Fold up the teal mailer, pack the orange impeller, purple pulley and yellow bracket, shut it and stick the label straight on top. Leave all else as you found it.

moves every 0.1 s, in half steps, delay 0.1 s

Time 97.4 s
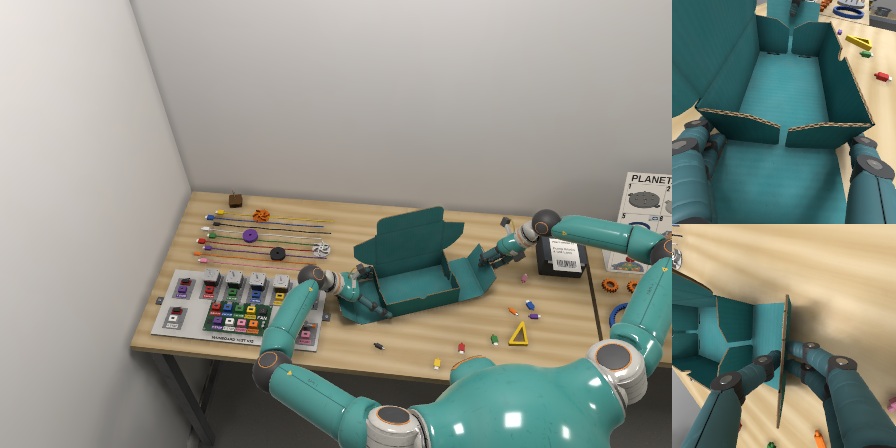C549 R591830499453587514586541530000t500492646i512509647m488508646e674759447 L514841482578560519525498403126t500577645i512422644m488427647e450794400

R458458491507508467500t500512494m500492496 Lt500493503
R453462491507510467500
R450468490507510467500 Lt500494502i500506503
R446470488509510468500m500490497 Lt500495502m500502501
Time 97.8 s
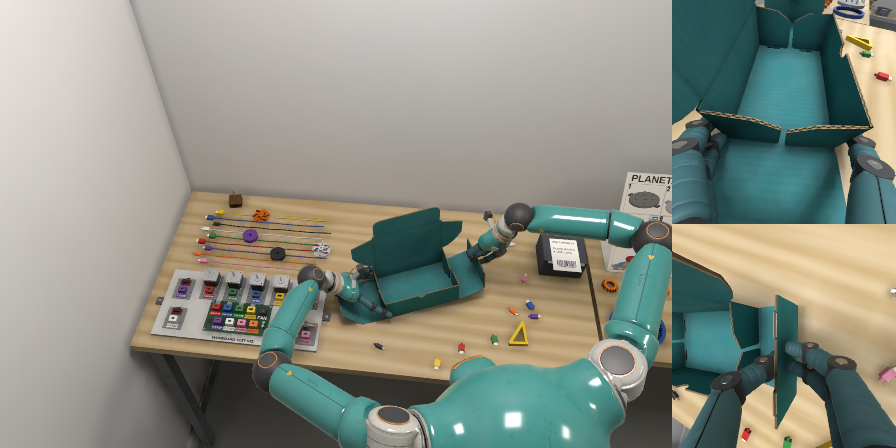C549 R582822497478595521595516526000t500492646i512509647m488509646e660751454 L513841482578560519525498403126t500576645i512422644m488428647e450794400

R443474488509508468500 Li500505502m500501500
R440480487507508470500 Lt500497501i500505502m500499499
R440488487505508471500 Li500504502
R442494486506508475500 Lm500499500
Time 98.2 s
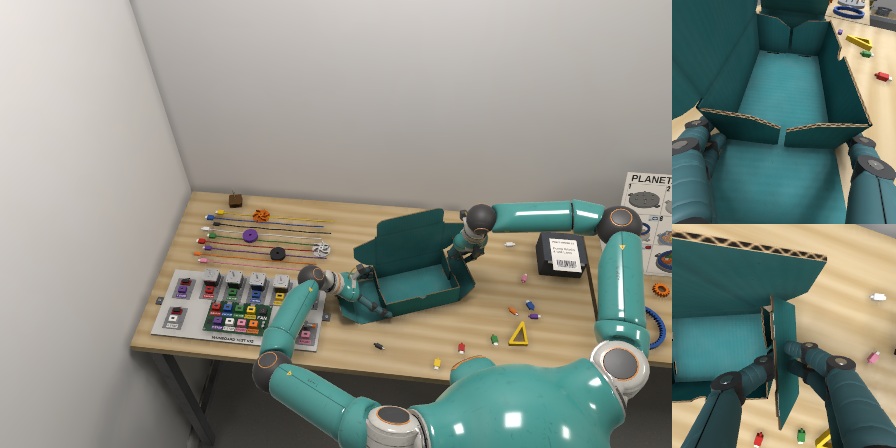C549 R570817495502596527598492520000t500492646i512508647m488509646e639746459 L514841482578560519525498403126t500577645i512421644m488426646e450794400

R456498488502506483500t500508496i500495498m500493498e425488507 Lt500497501m500499500
R493502498498500501500t500502499i500499499m500498499
R529504505496496518500t500499500i500501500m500501500 Lt500497501i500505502
R547504509495494526500t500498500i500503500m500502500 Lt500496502i500508503m500501500
